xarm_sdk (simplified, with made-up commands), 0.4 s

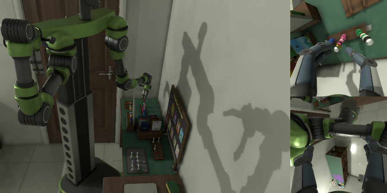R 188 -403 1703, -23 36 -90, 56 -71 -42, 126, tips 0 -75 146, 12 74 147, -12 74 147. L 89 663 886, 5 -23 -97, -22 94 -24, 31, tips 0 25 145, 12 -24 146, -12 -24 146. Base. Camera 1021 -940 2165, -42 71 -56, 83 55 9
right.set_servo_cartesian([188.4, -403.4, 1703.1, -154.8, -2.6, 37.4])
right.set_gripper_position(850)
right.move_thumb(0.0, -74.8, 145.6)
right.move_index(11.5, 73.6, 146.7)
right.move_middle(-11.5, 73.6, 146.7)
left.set_servo_cartesian([88.6, 663.1, 885.9, -166.3, -0.4, -166.7])
left.set_gripper_position(211)
left.move_thumb(0.0, 24.7, 145.2)
left.move_index(11.5, -23.6, 146.2)
left.move_middle(-11.5, -23.9, 146.3)
base.move(0.0, 0.0, 0.0)

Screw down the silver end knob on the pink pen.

right.set_servo_cartesian([188.3, -403.5, 1703.1, -154.8, -2.6, 37.4])
left.set_servo_cartesian([87.5, 661.9, 886.9, -166.0, 0.1, -151.0])
left.set_gripper_position(158)
left.move_thumb(0.0, 20.9, 145.2)
left.move_index(11.5, -19.8, 146.2)
left.move_middle(-11.5, -20.1, 146.3)
